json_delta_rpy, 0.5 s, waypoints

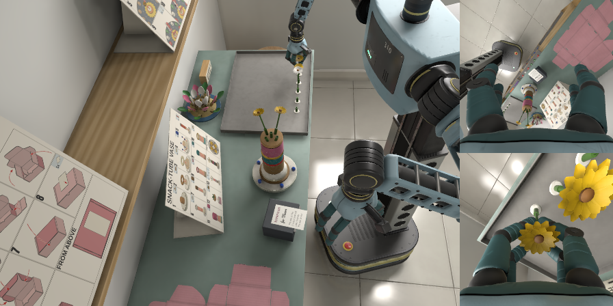R 185 -573 71, 1 0 -100, 92 39 1, 1, tips 19 -7 131, 19 10 131, -19 7 130, -19 -7 130. L 369 428 544, 0 0 -100, 96 28 0, 112, tips 19 66 131, 19 -66 131, -19 -66 131, -19 66 131. Base. Camera 589 760 1362, 0 -58 -81, -97 20 -14

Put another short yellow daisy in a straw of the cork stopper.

{"right": {"position": {"x": -0.5, "y": -0.5, "z": 176.8}, "rotation": {"roll": 0.1, "pitch": 0.1, "yaw": -0.2}, "grip": 0.00, "thumb": {"thumb_x": 0.0, "thumb_y": 2.7, "thumb_z": -1.4}, "index": {"index_x": 0.0, "index_y": -4.9, "index_z": -1.6}, "middle": {"middle_x": 0.0, "middle_y": -1.1, "middle_z": -0.6}, "ring": {"ring_x": 0.0, "ring_y": 1.1, "ring_z": -0.4}}, "left": {"position": {"x": -0.2, "y": -0.2, "z": 0.1}}, "base": {"forward": 0.0, "left": -0.1, "turn_left": 0.0}}
